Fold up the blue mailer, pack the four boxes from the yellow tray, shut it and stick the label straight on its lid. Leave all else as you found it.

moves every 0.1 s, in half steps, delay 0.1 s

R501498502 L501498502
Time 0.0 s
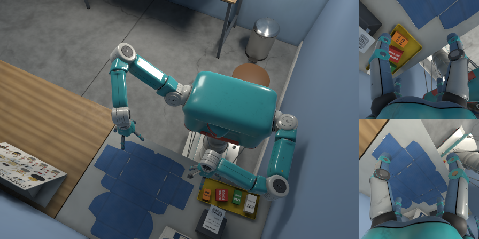C564 R442804376500600500595500469126t500427623i572500623m500572623r428500623e438743448 L535818332500600499405500531126t500573623i573500623m500427623r427500623e602778307

B495500502
B483500508
B467499516
B455499523
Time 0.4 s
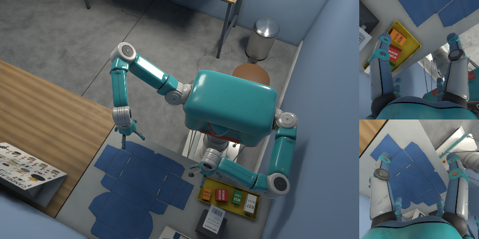C564 R444804378500600500596500471126t500427623i572500623m500572623r428500623e439743450 L538818336500600500405500530126t500573623i573500623m500427623r427500623e603778310

R502494505 B449500525
B449500528
L501498497 B455501528
L501498497 B467502523
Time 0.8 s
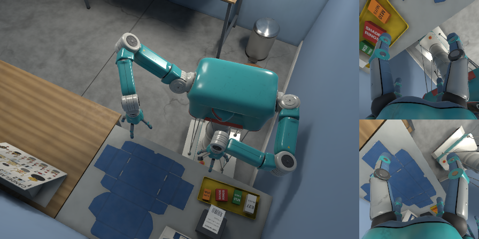C564 R452804393500600500597500476126t500427623i572500623m500572623r428500623e442743462 L548818356500600499403500524126t500573623i573500623m500427623r427500623e614778332

R499500498 B483502517
hold
hold
R498498501 L498498501
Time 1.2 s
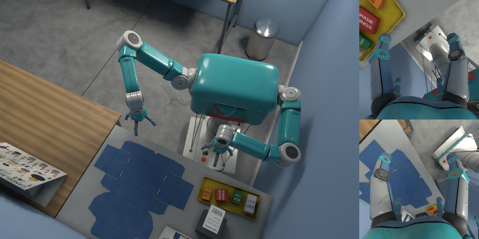C564 R455804394500600500598500479126t500427623i572500623m500572623r428500623e443743466 L552818360500600500402500521126t500573623i573500623m500427623r427500623e621778342

hold
hold
hold
hold
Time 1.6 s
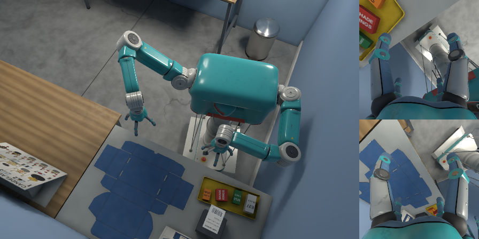C564 R455804394500600500598500479126t500427623i572500623m500572623r428500623e443743466 L552818360500600500402500521126t500573623i573500623m500427623r427500623e621778343

hold
B500500500
B500500498
B500500493
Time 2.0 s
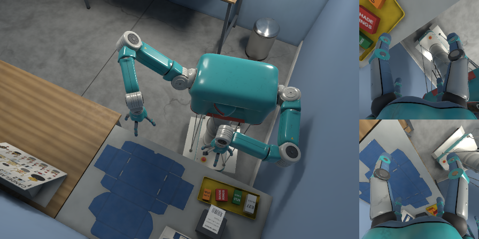C564 R455804394500600500598500480126t500427623i572500623m500572623r428500623e443743465 L552818360500600500402500521126t500573623i573500623m500427623r427500623e621778343

B500500486
B500500479
B500499472
R500498504 B500498467
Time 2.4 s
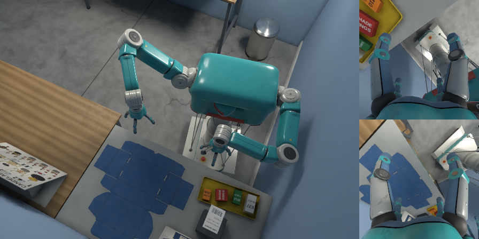C564 R454804399500600500597500476126t500427623i572500623m500572623r428500623e444743469 L550818361500600500403500525126t500573623i573500623m500427623r427500623e618778341

R499498503 L498498501 B500497463
B500496459
B500495454
B500494449
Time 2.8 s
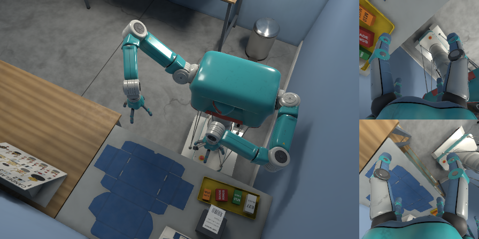C564 R450804413500600500594500465126t500427623i572500623m500572623r428500623e449742483 L541818365500600500406500535126t500573623i573500623m500427623r427500623e608778338

B500493445
B500491440
R499498503 B500489436
B500488433
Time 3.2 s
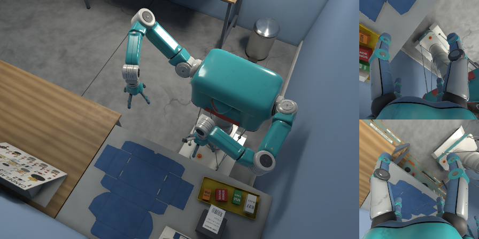C564 R448804434500600500587500450126t500427623i572500623m500572623r428500623e458742502 L530818371499600500414500551126t500573623i573500623m500427623r427500623e592778333

B500486431
L498498501 B500483428
B500481425
B500479423
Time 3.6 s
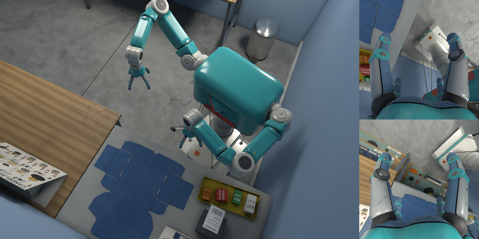C564 R450804461500600500574500433126t500427623i572500623m500572623r428500623e474742525 L516818382499600500426500568126t500573623i573500623m500427623r427500623e570778332

B501477419
B503475415
B504473416
B505470423
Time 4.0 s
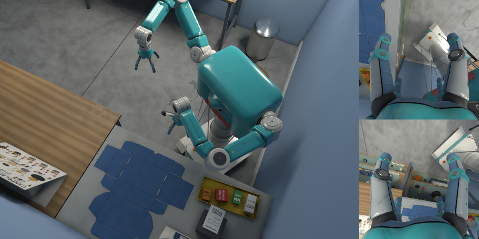C564 R460804492500600500554500416126t500427623i572500623m500572623r428500623e499742547 L504818398499600500446500584126t500573623i573500623m500427623r427500623e544778336

L502498499 B505468427
B505465429
B504463432
B503461432
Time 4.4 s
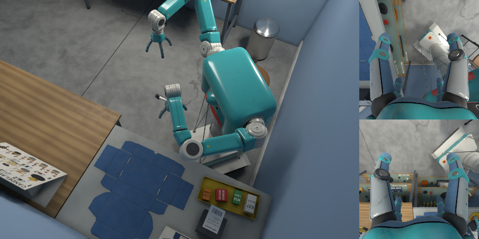C564 R477804518500600500530500405126t500427623i572500623m500572623r428500623e529742561 L495818417499600500470500595126t500573623i573500623m500427623r427500623e516778347

B503458436
R498498501 B502456437
B502454438
B502451442
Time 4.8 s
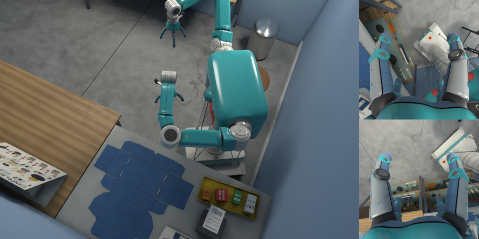C564 R498804538500600500506500400126t500427623i572500623m500572623r428500623e559742567 L490818436499600500495500600126t500573623i573500623m500427623r427500623e493778363

B502449445
B501447446
B500445450
R500498500 B500443456
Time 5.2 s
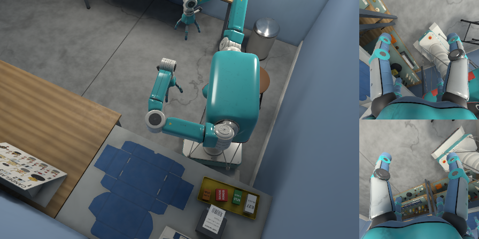C564 R519804552500600500484500401126t500427623i572500623m500572623r428500623e587742566 L489818453499600500517500599126t500573623i573500623m500427623r427500623e476778382

B500440459
B500439461
B499437467
B498435473
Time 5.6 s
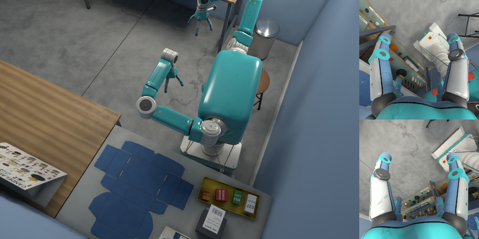C564 R538804559500600500467500406126t500427623i572500623m500572623r428500623e608742561 L491818467500600500534500594126t500573623i573500623m500427623r427500623e465778400

B498433477
B498432482
B497430487
R500498500 B497429493
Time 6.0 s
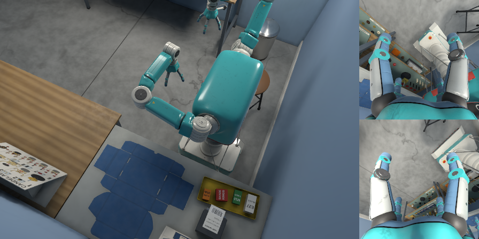C564 R550804562500600500456500410126t500427623i572500623m500572623r428500623e621742555 L493818477500600500545500589126t500573623i573500623m500427623r427500623e459778414

B496429489
L504496498 B496429479
B497430470
hold
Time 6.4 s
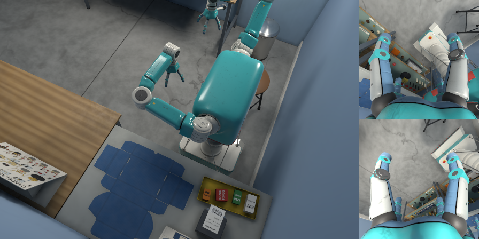C564 R552804561500600500455500411126t500427623i572500623m500572623r428500623e621742555 L494818476500600501545500589126t500573623i573500623m500427623r427500623e460778413

hold
hold
R497496497
R499496498
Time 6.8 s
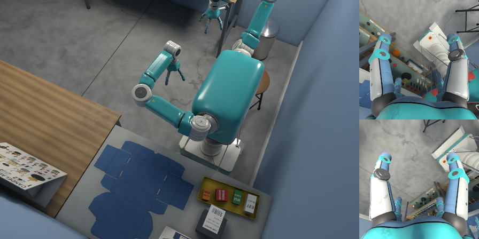C564 R550804562500600500456500410126t500427623i572500623m500572623r428500623e624742554 L493818476500600500544500590126t500573623i573500623m500427623r427500623e459778416

R507498501
hold
hold
hold
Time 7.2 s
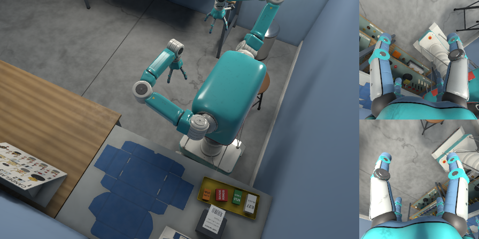C564 R561804563500600500449500414126t500427623i572500623m500572623r428500623e631742551 L498818481499600501551500586126t500573623i573500623m500427623r427500623e459778421

hold
B500501493
B508503465
R506500504 L509498505 B520502483
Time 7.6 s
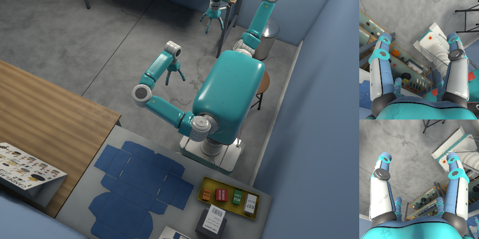C564 R556803562500600500452500412126t500427623i572500623m500572623r428500623e625743554 L496818479500600501548499588126t500573623i573500623m500427623r427500623e460778416

R495500502 B532502505
B542505531
R493498499 B551505535
B557506532
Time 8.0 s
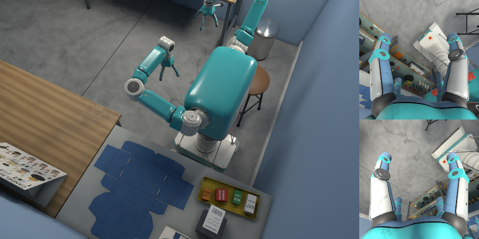C564 R541804570500600500454500411126t500427623i572500623m500572623r428500623e617742559 L483818485500600501546500589126t500573623i573500623m500427623r427500623e449778424

R499498503 B563507529
B565507527
R497498499 L497498499 B565507522
B562507517
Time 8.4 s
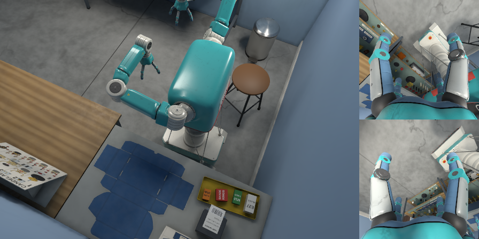C564 R501804579500600500465500406126t500427623i572500623m500572623r428500623e578743577 L453818488500600500535500594126t500573623i573500623m500427623r427500623e428778423

R502498499 B556508509
B548508502
L506496499 B538508496
B527509491
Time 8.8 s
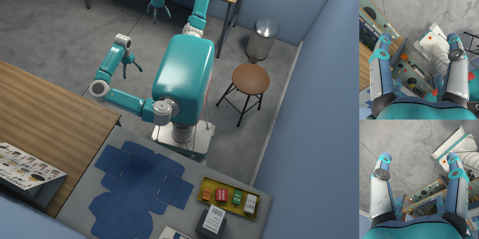C564 R468804584500600500474500404126t500427623i572500623m500572623r428500623e543743590 L428818489500600500527500596126t500573623i573500623m500427623r427500623e409778421

B514509485
hold
hold
hold
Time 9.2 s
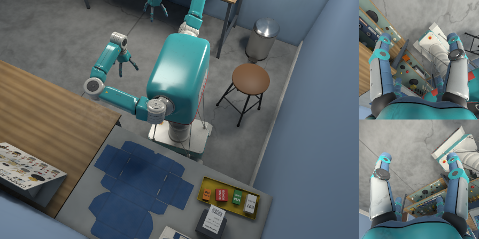C564 R467804586500600500472500404126t500427623i572500623m500572623r428500623e538742591 L425818492499600500529500596126t500573623i573500623m500427623r427500623e402778425

hold
hold
hold
R504496498
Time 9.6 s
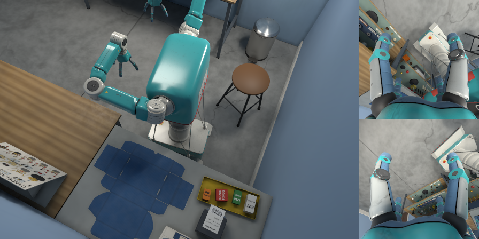C564 R467804586500600500472500404126t500427623i572500623m500572623r428500623e538743591 L425818492500600500529500596126t500573623i573500623m500427623r427500623e402778425

hold
hold
B500500500
B500500502
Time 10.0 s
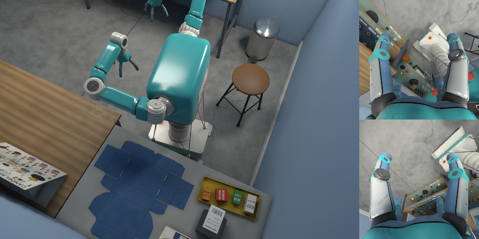C564 R467804586500600500472500404126t500427623i572500623m500572623r428500623e539742591 L425818492500600500529500596126t500573623i573500623m500427623r427500623e402778425

B500500507
B500500515
B499500525
B498501533
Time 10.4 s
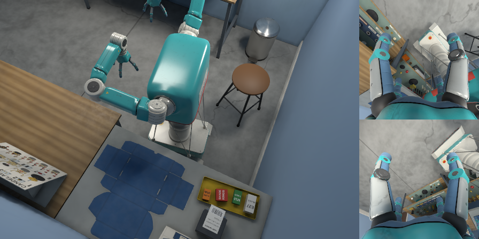C564 R464804585500600500474500404126t500427623i572500623m500572623r428500623e537742591 L424818490500600500527500596126t500573623i573500623m500427623r427500623e402778423

R501498497 B498502540
R497498499 L499498498 B498503546
B497503552
B496505558
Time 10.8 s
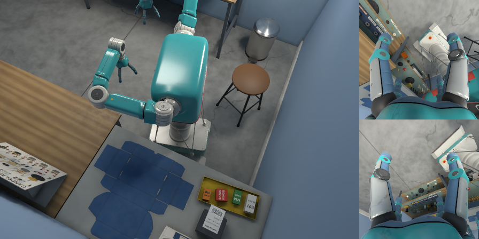C564 R451804580500600500485500401126t500427623i572500623m500572623r428500623e524743595 L423818481499600500516500599126t500573623i573500623m500427623r427500623e408778413

B496506563
B496508569
R499498498 L499498498 B496509577
R499498498 B496511582
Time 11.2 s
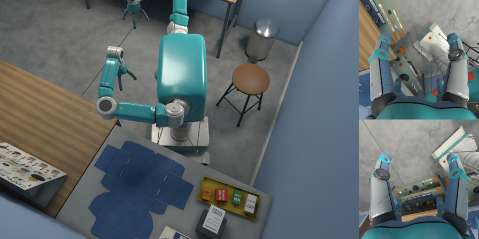C564 R434804570500600500502500400126t500427623i572500623m500572623r428500623e504743597 L423818467499600500499500600126t500573623i573500623m500427623r427500623e419778399

B497513586
B497514590
B497516591
B497518592
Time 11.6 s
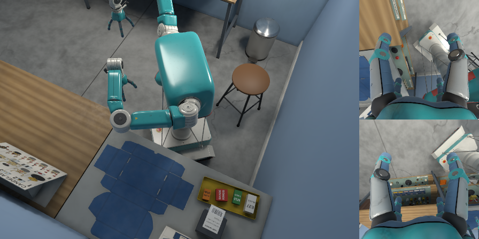C564 R413804551500600500524500403126t500427623i572500623m500572623r428500623e475743594 L425818449499600500476500597126t500573623i573500623m500427623r427500623e437778382

L502498499 B497521592
B497523590
L500498500 B496525590
B495528586
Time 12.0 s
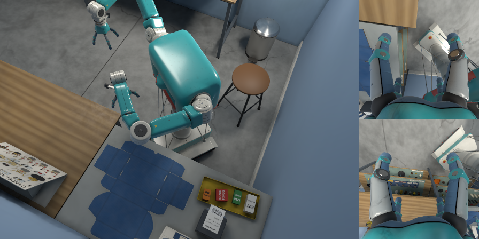C564 R393804525500600500548500413126t500427623i572500623m500572623r428500623e443743583 L431818430499600500452500588126t500573623i573500623m500427623r427500623e460778367

B495530584
R502498499 B496533583
B496535579
B495537570
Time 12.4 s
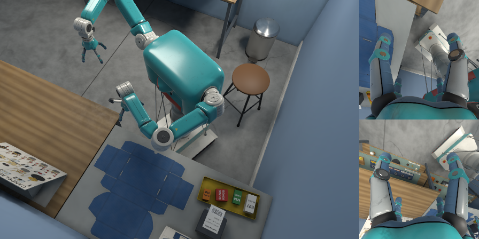C564 R381804496500600500568500427126t500427623i572500623m500572623r428500623e416743564 L442818413499600500432500573126t500573623i573500623m500427623r427500623e484778360

B495540561
B495542561
B495544555
B495545548
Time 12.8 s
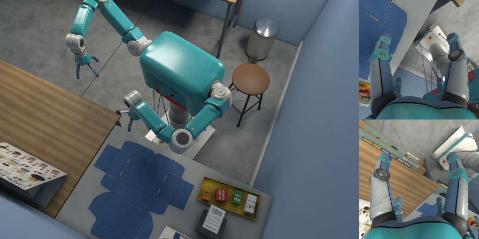C564 R377804472500600500581500441126t500427623i572500623m500572623r428500623e396743544 L452818401499600500419500559126t500573623i573500623m500427623r427500623e505778357

R500498504 B495547541
B494549532
R501498502 B494550527
B494551531
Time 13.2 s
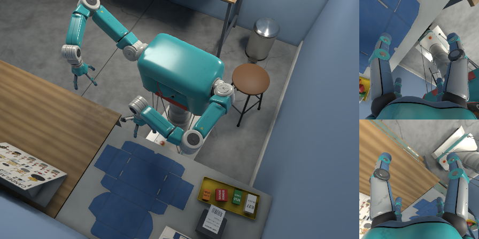C564 R376804458500600500587500450126t500427623i572500623m500572623r428500623e387743531 L457818396500600500414500551126t500573623i573500623m500427623r427500623e517778358

B495552522
B496553508
hold
hold
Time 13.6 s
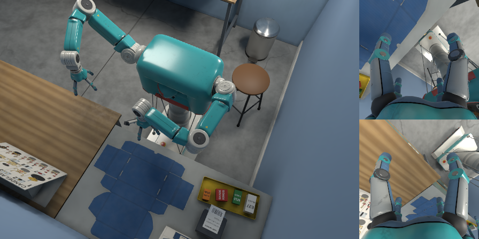C564 R376804451500600500589500455126t500427623i572500623m500572623r428500623e383743522 L461818393500600500411500545126t500573623i573500623m500427623r427500623e523778359

R502496504
hold
hold
hold
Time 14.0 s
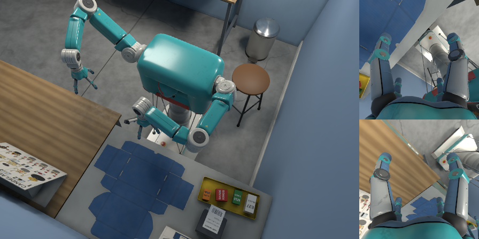C564 R376804452500600500589500455126t500427623i572500623m500572623r428500623e384743524 L461818394500600500411500546126t500573623i573500623m500427623r427500623e523778359

hold
hold
hold
hold
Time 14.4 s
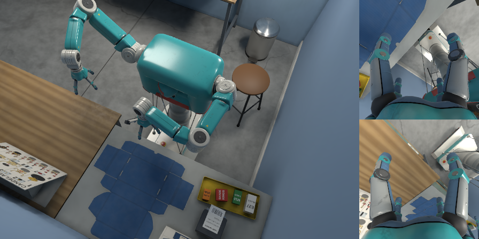C564 R377804452500600500589500455126t500427623i572500623m500572623r428500623e384742523 L462818394499600500411500545126t500573623i573500623m500427623r427500623e524778359

R500494500 L500494500 B500500500
R501482502e506478499 L501482502e503478501
R502466504e511456499 L503466501e505456502
R503452503e508448499 L504452505e504444505
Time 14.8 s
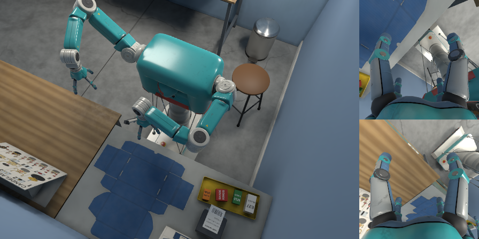C564 R376801451500600500589500455126t500427623i572500623m500572623r428500623e384741523 L461816393500600500411500545126t500573623i573500623m500427623r427500623e524776359

R502446504e508448499 L502446504e502442505
R498450501e509450500 L498450501e502448505
R500458500e504454500 L500458500e502456504
R503460501e503454501 L501460502e503456503
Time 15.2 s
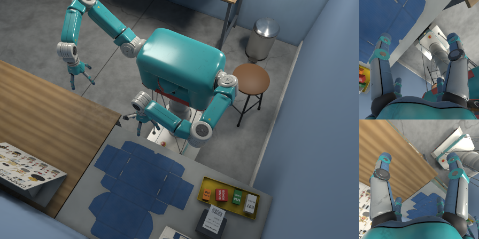C564 R376791451500600500590500455126t500427623i572500623m500572623r428500623e386730523 L462805394500600500411500545126t500573623i573500623m500427623r427500623e525764360

R501458502e504452498 L501458502e503452503
R500458500e505452498 L500458500e503452503
R500462500e505452498 L502462499e503458503
R501474502e505456496 L500474500e503466501
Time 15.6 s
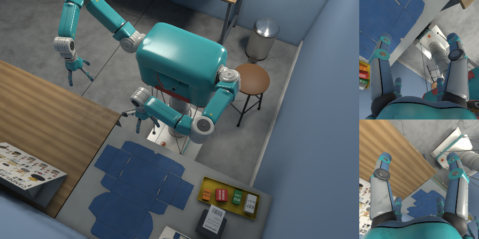C564 R377782451500600500589500455126t500427623i572500623m500572623r428500623e387719522 L462797394500600500411500545126t500573623i573500623m500427623r427500623e525754361

Re505472496
hold
hold
R500496500
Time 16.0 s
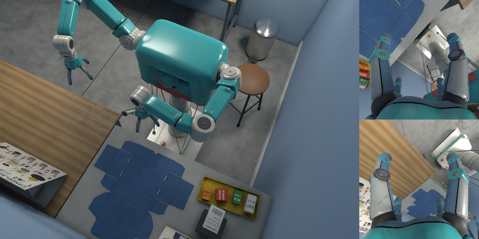C564 R377781452500600500590500455126t500427623i572500623m500572623r428500623e388713522 L462795394500600500411500545126t500573623i573500623m500427623r427500623e526749361

hold
hold
L500498504503500501500
L499502507505502502500
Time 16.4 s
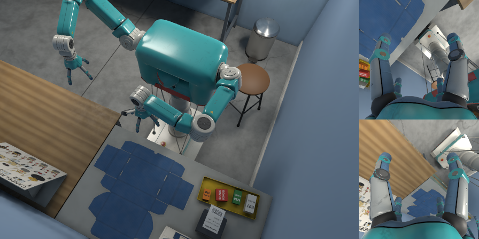C564 R376781451500600500589500455126t500427623i572500623m500572623r428500623e388713522 L462795394499600500411500545126t500573623i573500623m500427623r427500623e526749361

L497504512508504503500e500500500
L494504520513506505500e502498499
L490504526519506507500e502500499
L488506532523508507500e505510496
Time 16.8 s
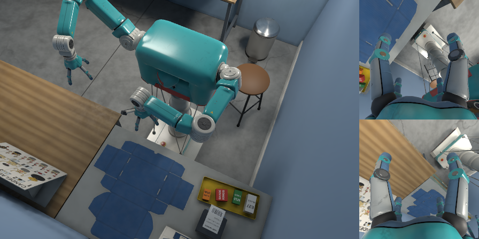C564 R376781451500600500590500455126t500427623i572500623m500572623r428500623e388713522 L460796397497600508412493548126t500573623i573500623m500427623r427500623e526750361

L485506535526508510500e506512495
L482504541530508513500e508510494
Re500504500 L479504545533506516500e506512495
L472496546537504518500e508512494
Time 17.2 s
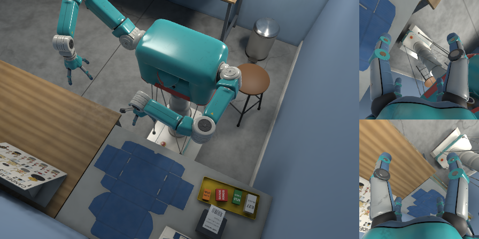C564 R376780451500600500589500455126t500427623i572500623m500572623r428500623e388713522 L456797406490595528417476550126t500573623i573500623m500427623r427500623e527752360

Re503504501 L472492544539502522500e510514493
L467484544540500526500e512512492
L461482540541496527500e510516493
Re501500502 L454472530542492529500e510514493
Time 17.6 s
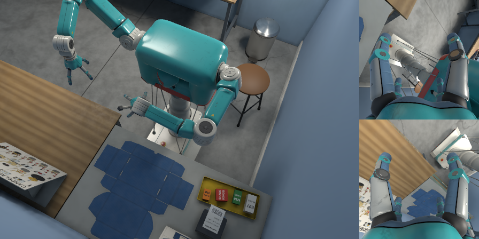C564 R376781451500600500590500455126t500427623i572500623m500572623r428500623e388713522 L449796416475580554424449540126t500573623i573500623m500427623r427500623e529754359

L449470519541486532500e510520493
L443466506540478535500e515518493
Re498496501 L440466490538470535500e515518493
L437466472534464535500e516514493
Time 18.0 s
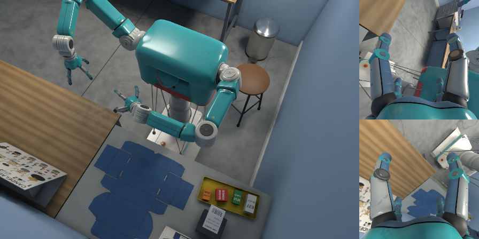C564 R376780451500600500589500455126t500427623i572500623m500572623r428500623e388713522 L437788419451552570436424512126t500573623i573500623m500427623r427500623e531758358

L438476451530456532500e516524493
L437478430525450530500e515520493
L443492409518444525500e513522494
L453506392513436518500e513520494
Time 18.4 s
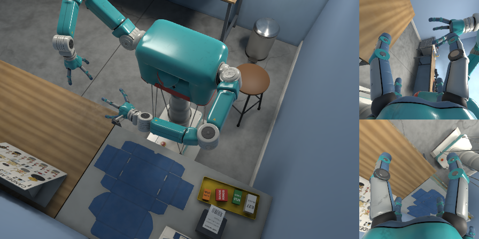C564 R377781451500600500590500455126t500427623i572500623m500572623r428500623e388713522 L423784406420524556458412477126t500573623i573500623m500427623r427500623e534761357

L466518377508432514500e517518494
L482536365502430505500e514520496
L498550356500428496500e514518496
L514560348505424487500e512520497
